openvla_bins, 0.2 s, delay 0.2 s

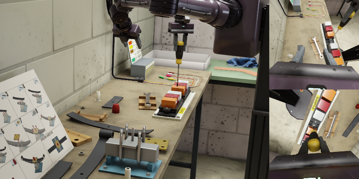R 210 -193 2100, -4 97 26, -97 2 -26, 31. L -9 -198 1986, 26 53 80, 90 15 -40, 58. Base. Camera 609, 5 -97 -25

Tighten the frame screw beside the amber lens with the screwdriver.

127 138 131 128 128 128 56 128 128 128 128 128 128 134 128 128 128
